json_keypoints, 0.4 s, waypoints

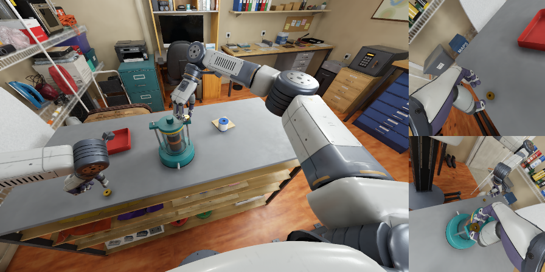R 583 -68 228, 1 0 -100, -58 81 0, 17, tips 17 31 124, 24 63 125, 5 63 125, -10 42 56, -22 42 51. L 447 300 88, 0 0 -100, -26 -97 0, 40, tips 15 -19 124, 23 -74 125, 6 -75 125, -10 -40 66, -21 -39 60. Base. Camera 127 -21 567, 68 -18 -71, -26 -97 0
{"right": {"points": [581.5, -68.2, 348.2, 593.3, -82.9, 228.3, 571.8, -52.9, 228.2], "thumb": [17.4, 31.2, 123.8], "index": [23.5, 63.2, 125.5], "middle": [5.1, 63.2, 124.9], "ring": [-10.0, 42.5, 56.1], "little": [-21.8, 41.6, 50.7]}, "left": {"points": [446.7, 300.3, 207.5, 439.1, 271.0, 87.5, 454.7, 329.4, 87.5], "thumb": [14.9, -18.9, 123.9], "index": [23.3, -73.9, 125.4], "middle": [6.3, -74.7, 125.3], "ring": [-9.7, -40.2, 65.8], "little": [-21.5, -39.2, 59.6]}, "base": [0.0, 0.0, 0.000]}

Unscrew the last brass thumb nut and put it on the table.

{"right": {"points": [583.4, -66.6, 348.1, 593.0, -71.7, 228.0, 572.3, -62.4, 228.1], "thumb": [15.2, 56.3, 114.8], "index": [21.8, 48.6, 121.0], "middle": [5.9, 51.9, 119.9], "ring": [-10.2, 42.7, 55.9], "little": [-21.4, 41.6, 50.7]}, "left": {"points": [447.7, 300.8, 206.6, 439.9, 271.2, 86.6, 455.6, 330.0, 86.5], "thumb": [14.5, -18.2, 123.7], "index": [23.1, -74.2, 124.8], "middle": [6.3, -75.2, 125.0], "ring": [-9.7, -40.3, 65.6], "little": [-21.0, -39.3, 58.7]}}
